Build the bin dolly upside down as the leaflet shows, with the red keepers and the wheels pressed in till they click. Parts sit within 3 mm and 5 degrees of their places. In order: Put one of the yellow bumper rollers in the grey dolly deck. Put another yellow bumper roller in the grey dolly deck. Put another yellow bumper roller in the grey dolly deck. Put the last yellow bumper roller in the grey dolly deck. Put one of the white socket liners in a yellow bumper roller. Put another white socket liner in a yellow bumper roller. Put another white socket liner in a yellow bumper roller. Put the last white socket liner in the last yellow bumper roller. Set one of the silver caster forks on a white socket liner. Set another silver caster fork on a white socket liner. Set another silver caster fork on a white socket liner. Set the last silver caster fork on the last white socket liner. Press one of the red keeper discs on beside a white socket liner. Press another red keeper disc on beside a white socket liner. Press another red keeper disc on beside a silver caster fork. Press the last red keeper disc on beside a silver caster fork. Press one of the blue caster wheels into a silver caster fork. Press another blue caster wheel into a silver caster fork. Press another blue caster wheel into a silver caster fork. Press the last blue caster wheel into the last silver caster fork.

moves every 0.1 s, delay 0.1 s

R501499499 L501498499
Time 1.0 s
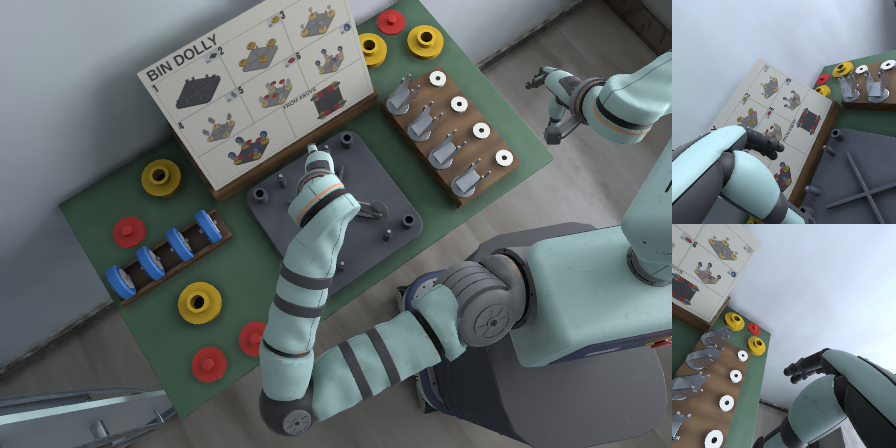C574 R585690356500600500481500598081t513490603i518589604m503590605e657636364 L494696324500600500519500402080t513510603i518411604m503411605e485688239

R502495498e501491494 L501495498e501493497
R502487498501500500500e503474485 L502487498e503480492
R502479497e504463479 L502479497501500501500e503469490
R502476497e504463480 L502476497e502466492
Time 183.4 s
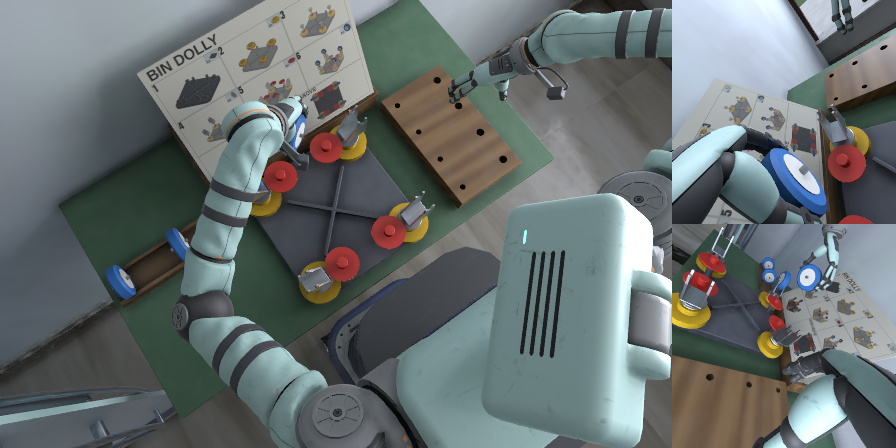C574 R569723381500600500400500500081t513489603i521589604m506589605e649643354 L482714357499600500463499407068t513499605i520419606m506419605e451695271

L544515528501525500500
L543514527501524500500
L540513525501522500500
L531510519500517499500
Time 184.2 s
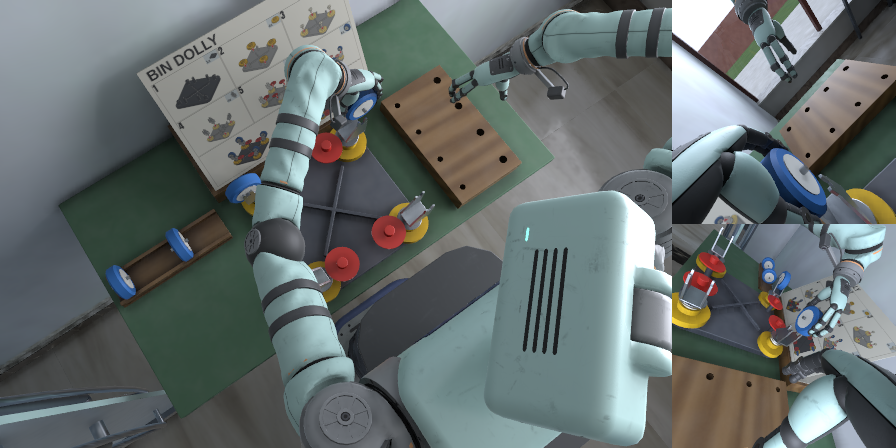C574 R570723381499600500400499500081t513489603i521589604m506589605e649643354 L511724377500600500419499442068t513500605i520419606m506419605e476688295

hold
L500499498
L499500498501499500500
L498503498502499501500
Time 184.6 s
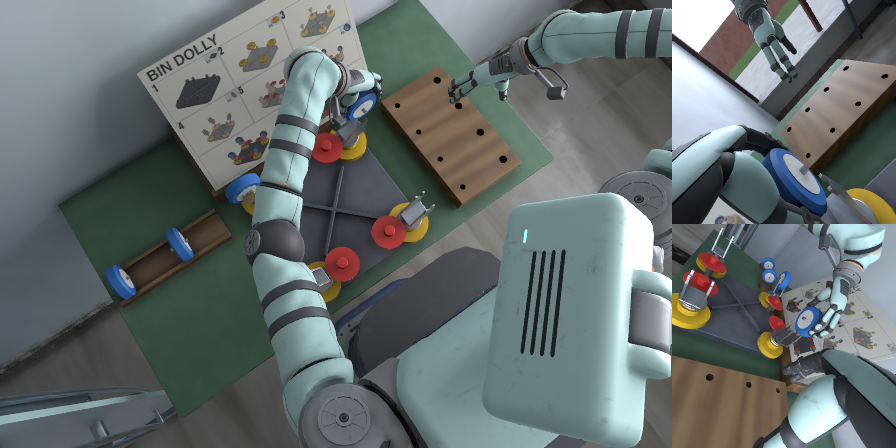C574 R569723381500600500400500500081t513489603i521589604m506589605e649643354 L510724377500600500419500442068t513500605i520419606m505419605e476689295

L498509498
L499515498
L500517498
L500516498
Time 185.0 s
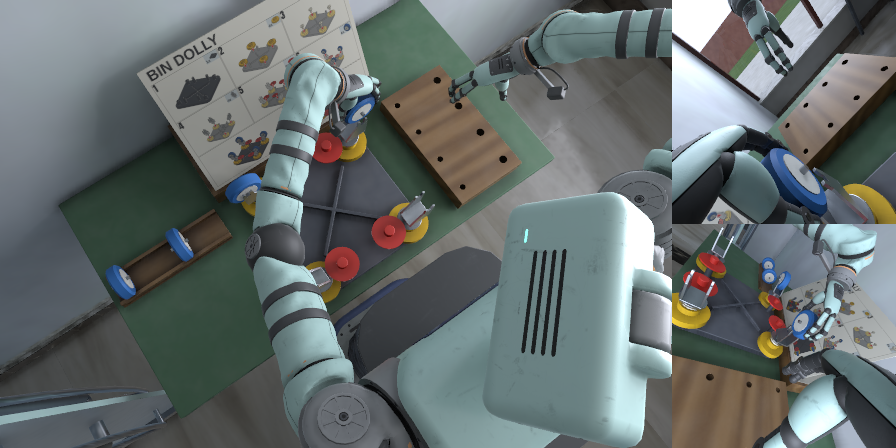C574 R569723381500600500400500500081t513489603i521589604m506589605e649643354 L510729377499600502419500441068t513500605i520419606m505419605e476691293

L500514498
L500510498
L500504498
hold
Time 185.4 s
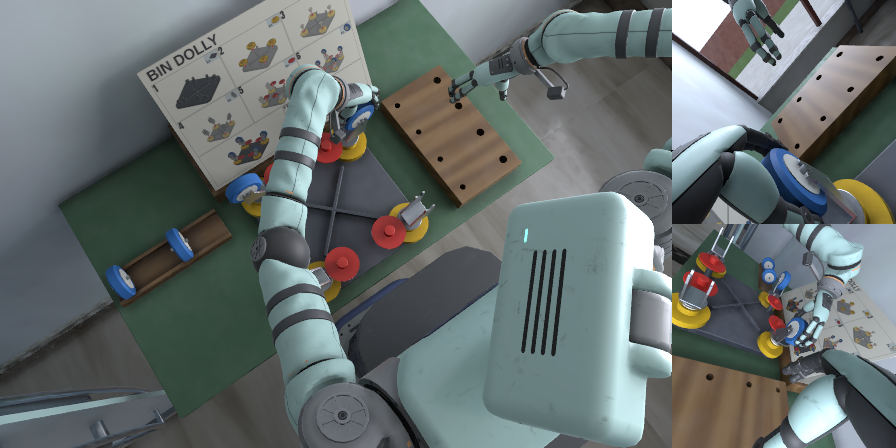C574 R569723381500600500400500500081t513489603i521589604m506589605e649643354 L510735377499600502419500441068t513500605i520419606m505419605e478693293

hold
hold
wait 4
L499502499t503455490i499524500m499522497
L500507499500501500500t503453489i499526500m499523497
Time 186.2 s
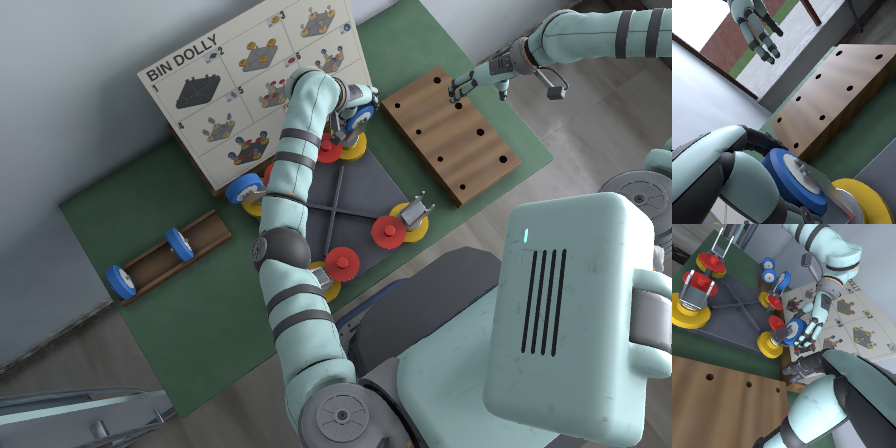C574 R569723381500600500400500500081t513489603i521589604m506589605e649643354 L510736377499600502419500441068t513499605i520419606m505419605e478694293

L500509499
L499510498t503453489i498526500
L499511498
L498512498i497523501m502521498
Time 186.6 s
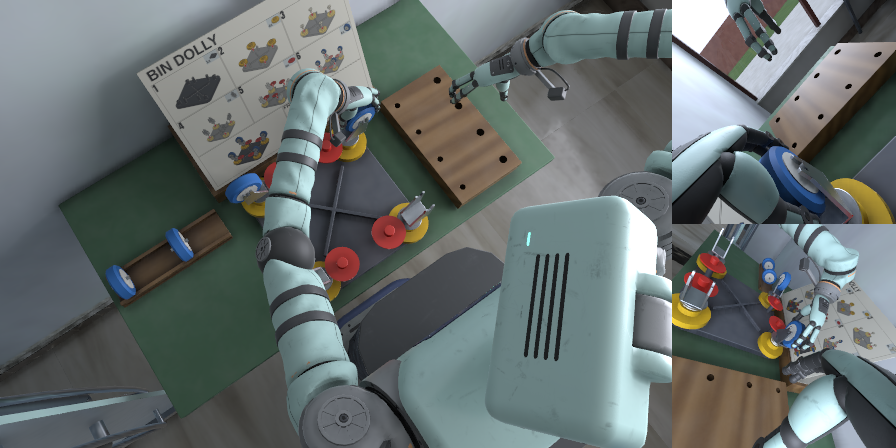C574 R570723381499600500400499500081t513489603i521589604m506589605e649643354 L510738377499600502419501442066t512498605i522418606m503420605e480694293

Lt504455490m502520498
hold
L498505498t503459492i498520501m502518498
L498499498t503462494i498519502m502516499
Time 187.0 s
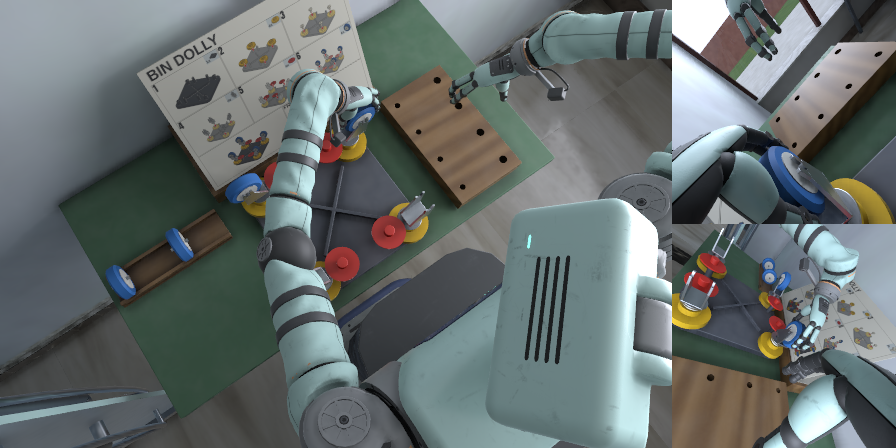C574 R570723381499600500400499500081t513489603i521589604m506589605e649643355 L510738377499600502419501442066t512498605i521418606m503420605e480693293

L499496498t503464495i498518502m502515499
L499493498t502466495i497517501
L499493497
Lt503459492i497521501m501519498
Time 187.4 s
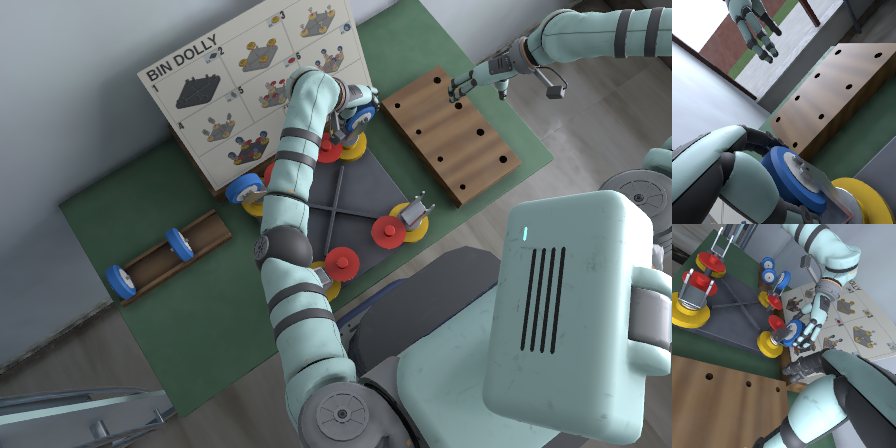C574 R569724381500600500400500500081t513489603i521589604m506589605e649643354 L510737377499600501419500442067t513498605i522417606m504419605e479694293

Lt503456490i497523501m501521497
Lt502460492i497521501m501519498
Lt502464494i497519502m501517499
L499496498500499500500t502466495i497518502m501516499
L498497498500498500500t502467496i497517502m501515499
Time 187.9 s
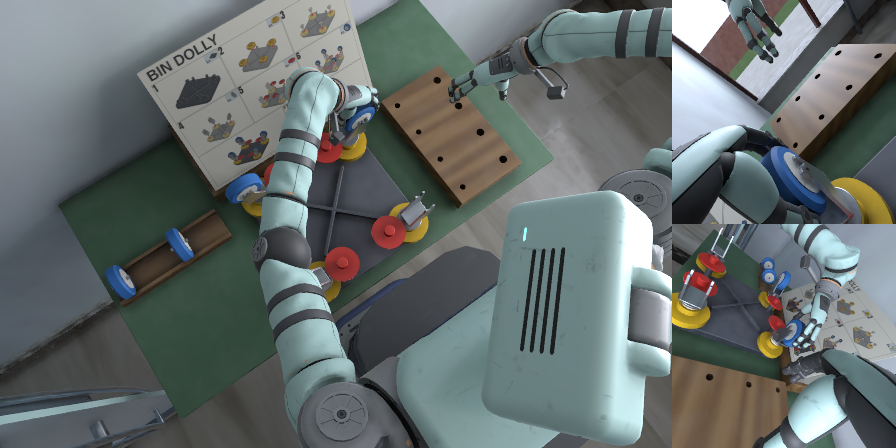C574 R569723381500600500400500500081t513489603i521589604m506589605e649643354 L510737377500600502419501442066t513498605i522417605m504419605e479694293

L499498498500498500500t501469496i497517502m501515499
Lt501477499i498512502m501511500
Lt500492500i499504501m500504500
L499498498t500501500i500499500m500499500
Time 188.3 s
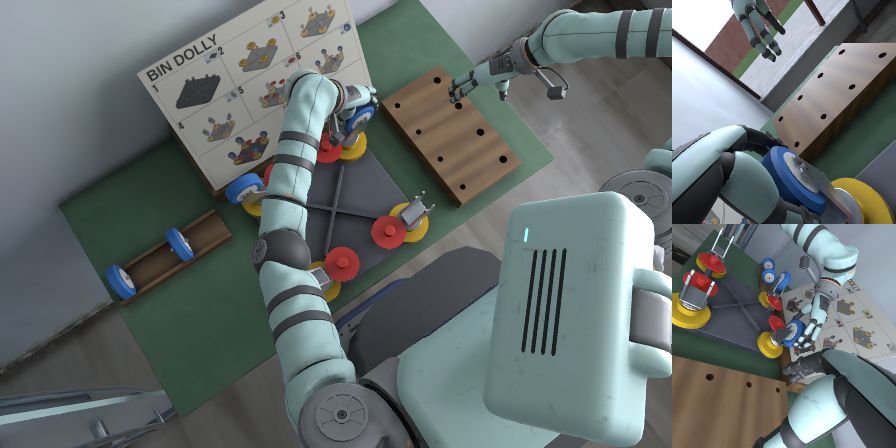C574 R570723381499600500400499500081t513489603i521589604m506589605e649643354 L510737377501600503420502440067t513498605i522417606m504419605e478695292

Lt500501500i500499500m500499500
Lt500501500i500499500m500498500
Lt500501500i500498500m500498500
Lt500506499i500497499m501495500
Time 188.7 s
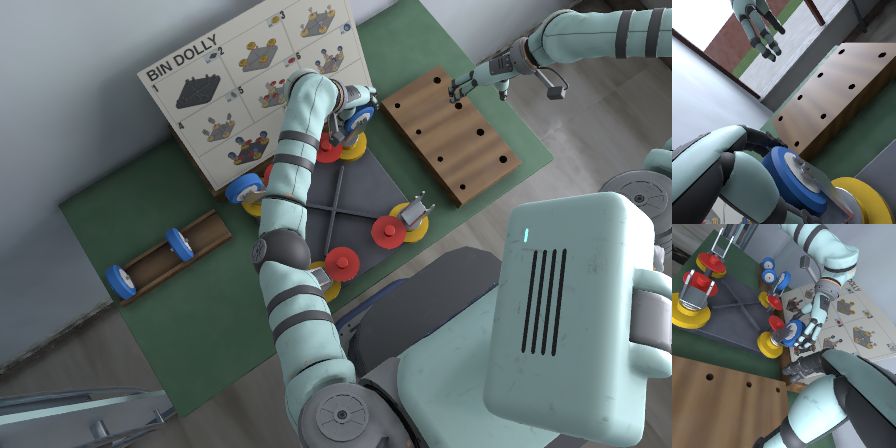C574 R569723381500600500400500500081t513489603i521589604m506589605e649643354 L509737377500600502420502440073t513501605i522414605m503417605e478694292

Lt500510499i499497499m501494500
Lt500508499i498498499m501495500
Lt500504500m501498500
Lm501501500
